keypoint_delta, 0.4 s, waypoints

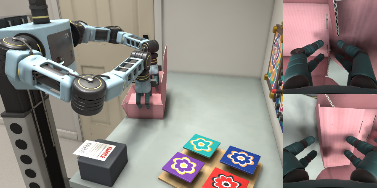R -4 436 904, 4 95 30, 14 -30 94, 64, tips 19 -38 121, 19 41 121, -19 42 121, -19 -38 120. L 46 461 1131, 6 100 0, 15 0 99, 27, tips 19 22 131, 19 -21 131, -19 -22 131, -19 22 131. Base. Camera 517, -2 40 91, 100 5 0

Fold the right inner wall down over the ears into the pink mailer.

R500501500501499503500503495t500500499i500498499m500501499r500499500 L502500501488500505487499496t500500500i500499500m500499500r500501500 B500500500
